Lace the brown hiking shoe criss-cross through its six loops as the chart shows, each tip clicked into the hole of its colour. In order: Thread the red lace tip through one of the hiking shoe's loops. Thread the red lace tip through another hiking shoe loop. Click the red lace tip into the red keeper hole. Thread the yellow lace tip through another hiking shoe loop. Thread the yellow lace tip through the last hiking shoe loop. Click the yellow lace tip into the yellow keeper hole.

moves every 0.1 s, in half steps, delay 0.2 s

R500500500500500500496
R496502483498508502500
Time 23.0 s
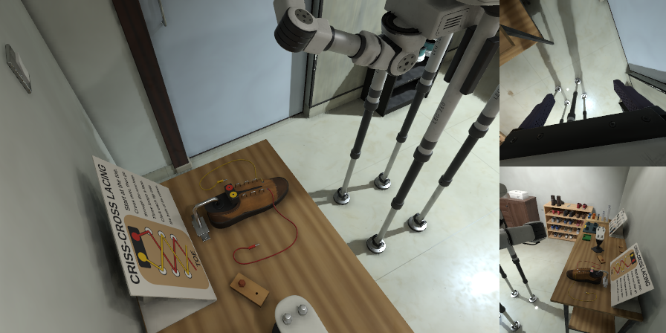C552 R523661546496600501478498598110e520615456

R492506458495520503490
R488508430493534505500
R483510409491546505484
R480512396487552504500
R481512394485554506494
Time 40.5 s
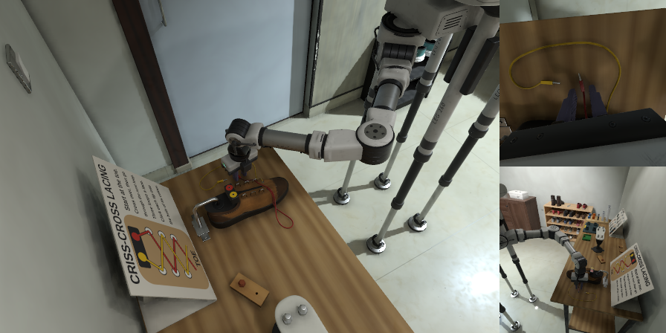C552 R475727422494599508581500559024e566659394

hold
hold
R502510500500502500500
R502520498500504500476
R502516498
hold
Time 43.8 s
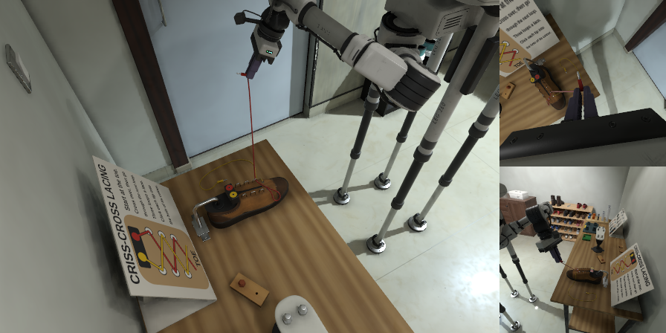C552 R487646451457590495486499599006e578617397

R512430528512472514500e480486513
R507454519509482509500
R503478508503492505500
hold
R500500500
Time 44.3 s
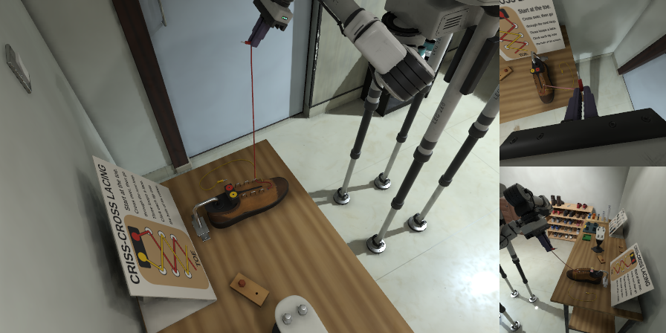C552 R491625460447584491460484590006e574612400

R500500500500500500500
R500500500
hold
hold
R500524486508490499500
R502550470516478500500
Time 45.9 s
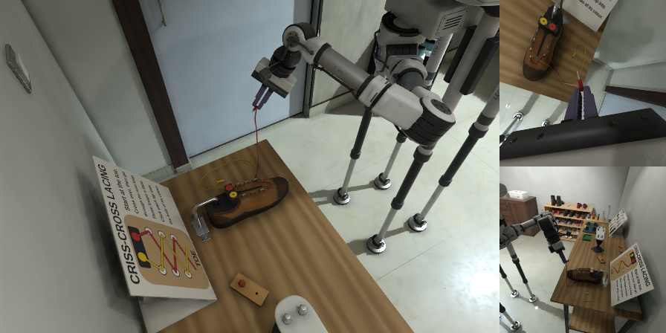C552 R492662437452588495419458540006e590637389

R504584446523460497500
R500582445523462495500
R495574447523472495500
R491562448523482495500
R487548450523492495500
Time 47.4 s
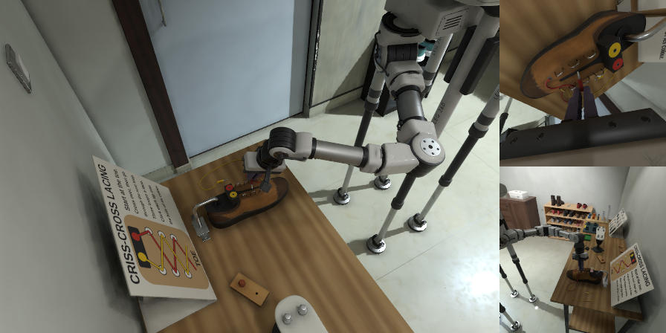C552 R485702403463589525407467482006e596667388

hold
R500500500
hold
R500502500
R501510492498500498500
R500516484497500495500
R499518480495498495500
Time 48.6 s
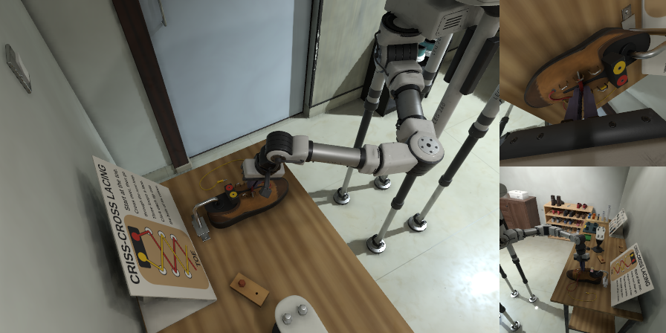C552 R485707397466593517407470478006e595666388

R497502492490474499500e498496500
R499504492490476499510e498498500
R499502496494484499508e498496500
hold
hold
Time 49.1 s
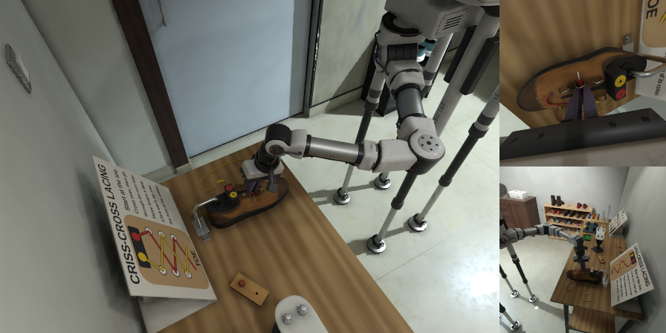C552 R485708394466594501414469460006e595664388

hold
hold
R502498500
R508480499
R515466494502500500503
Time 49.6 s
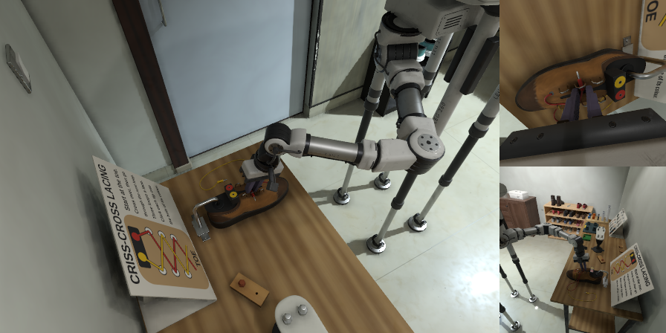C552 R485708395466594501414469459014e595664388

R521476483506498503500
R521500469511496506504
R515510468511496506500
R512510473509498505500
R506506487
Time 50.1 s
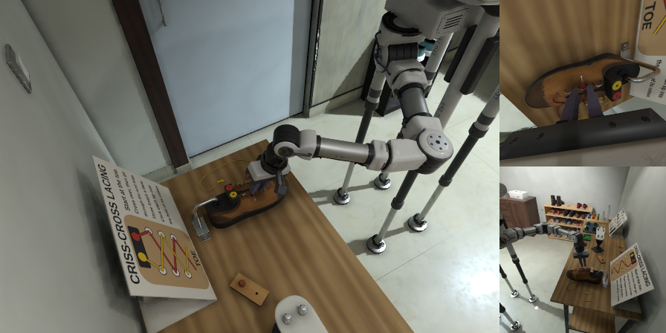C552 R489704390463593505416469456018e599663388

R503502494
hold
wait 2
R494512501500498500500
R488522500500494500500
R488524502
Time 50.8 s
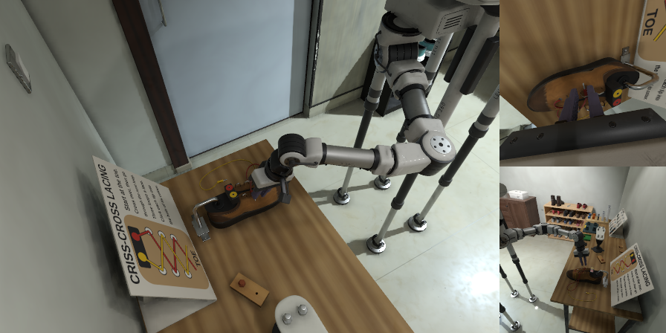C552 R490705387462592508416469455018e602666388

R492518501
R496510501
hold
hold
R500500500500500500482
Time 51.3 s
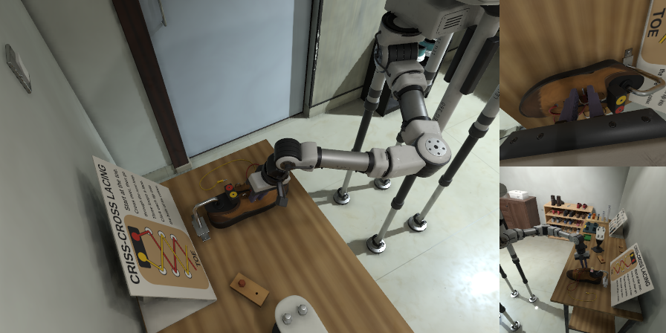C552 R488710388462592507418469452018e600668389

hold
hold
hold
hold
hold
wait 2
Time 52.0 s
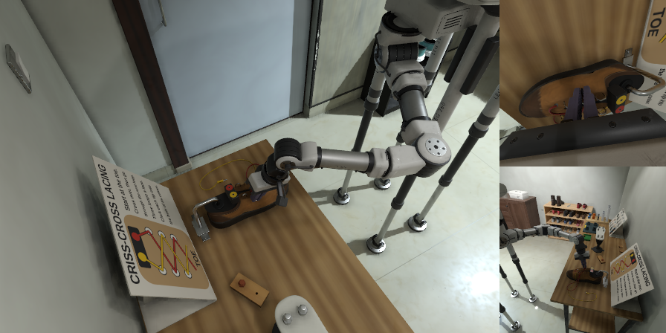C552 R488710388461592507418469452006e600668389

R509506481500500498500
R520510460497502493500
R535508438489506480500
R547506426480510467500
R546526432476514456500
R540552447474514454500
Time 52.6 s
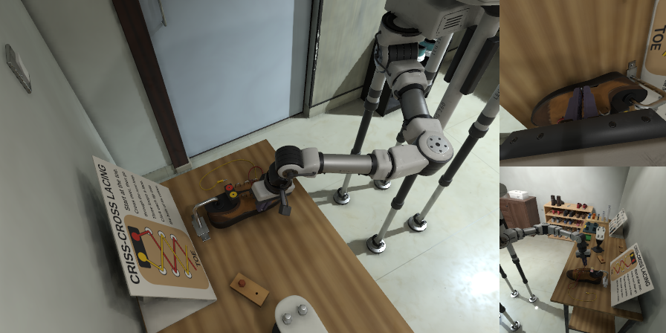C552 R493711378471596503413475457006e600665388

R530566462477512460500
R520566473482510469500
R510550485490506482500
R503534496497502493518
R500518500498500500500
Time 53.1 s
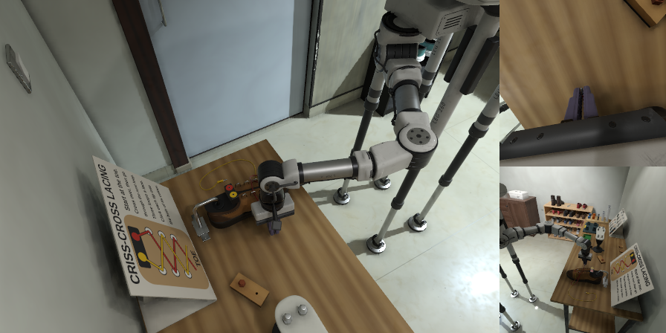C552 R501726367504599486405500469006e589658388

hold
hold
hold
hold
R499498504
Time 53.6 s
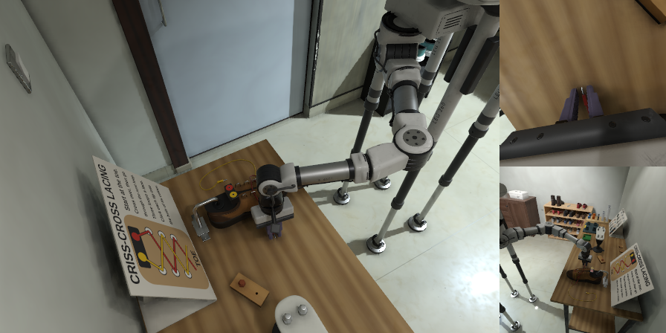C552 R502729366505599485405500470023e588660388

R496492514504500501500
R492488525508500503500
R489490533510500503500
R490496531510500503500
R493500519
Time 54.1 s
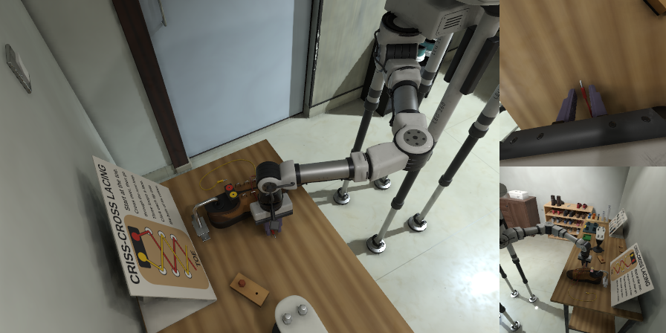C552 R501727370504599488405500470024e588660388

hold
R500500502
hold
hold
hold
R498512498500496500500
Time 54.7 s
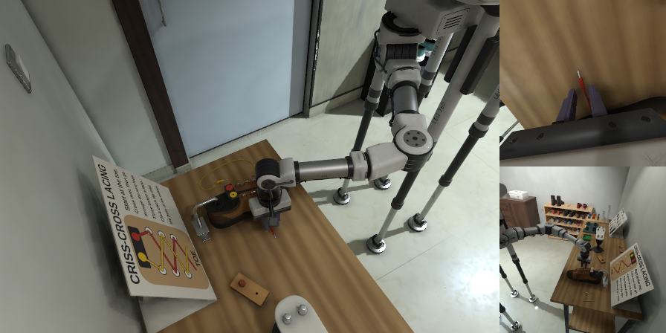C552 R499727374503600492405500470024e588660388

R498520498500492500476
R498516500
R500504500500498500500
hold
hold
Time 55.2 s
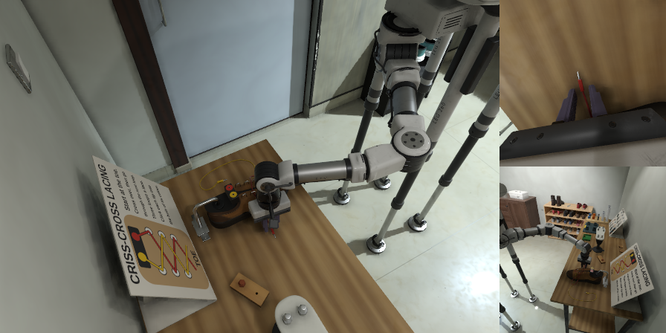C552 R499729374503600492406500466019e587662388

hold
hold
hold
R503478494
R505450491500502500500
R512422486498510502500
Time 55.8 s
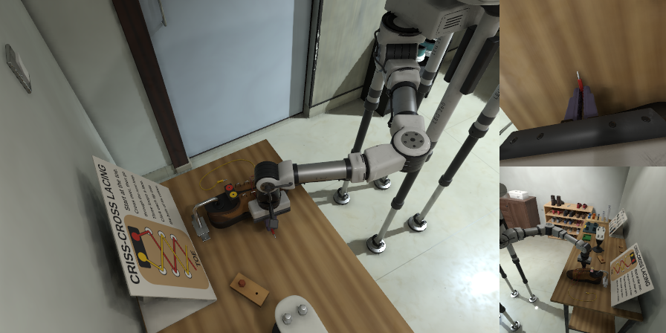C552 R499729374503600492406500466006e587662389

R521408483494520501500
R527402482490532503500e543454494
R533404482487542504500
R537404481484548502500
R537404481482550501500
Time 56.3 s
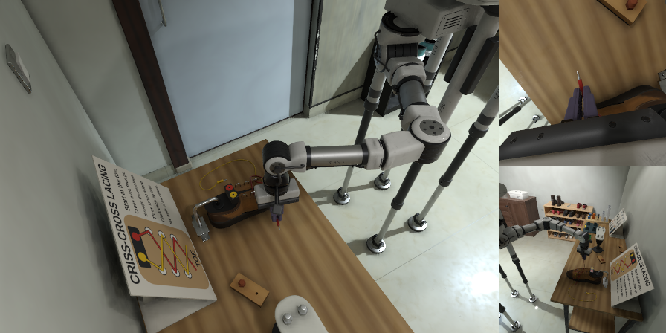C552 R504707369499599486401497484006e593651387

R537404481482548499500
R537406481482548497500
R537406481480548497500
R537404481478546497500
R537404481478546495500
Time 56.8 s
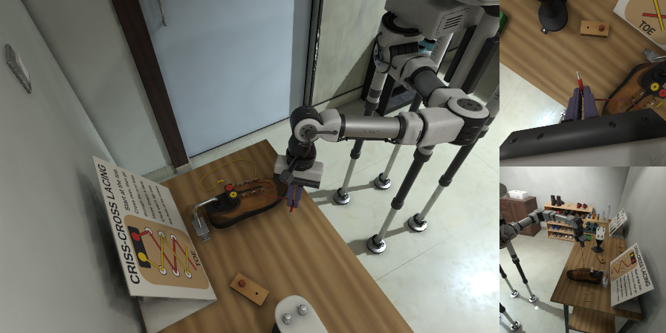C552 R514681364488595472405497530006e609638388

R535404481477546493500
R535404481475544490500
R537404481475544490500
R537404481475542490500
R533408482475540490500
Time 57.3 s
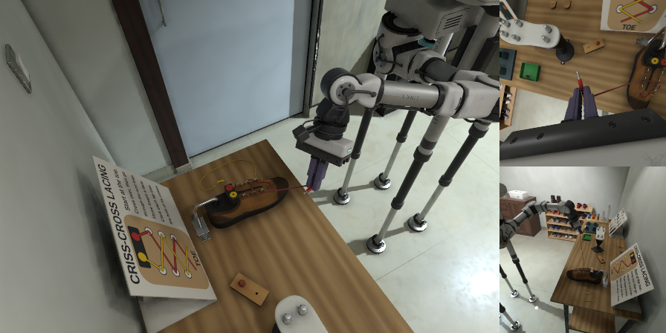C552 R524655359479588458426513566006e622626393

R526428486479532491500
R520450489485522492500
R509474493491510495500
Re500504498
R500500500
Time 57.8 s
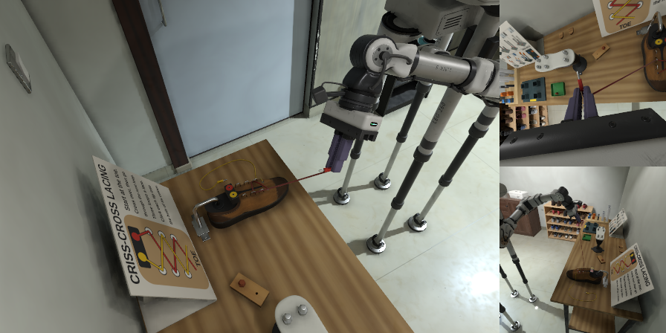C552 R531635355472582450449531580006e631619399

hold
R500502502500502500500
R490520513497512493500
R479542523494522485500
R467558532493530479500
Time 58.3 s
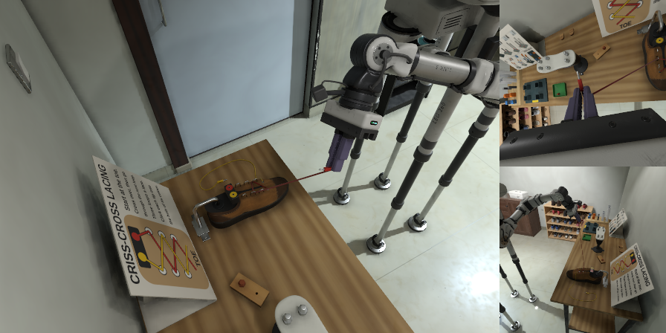C552 R531636355472582450451533581006e631620398

R462566537493536477500
R462568539493538475500
R462570539493538475500
R462570539491538477500
R462570541491538477500
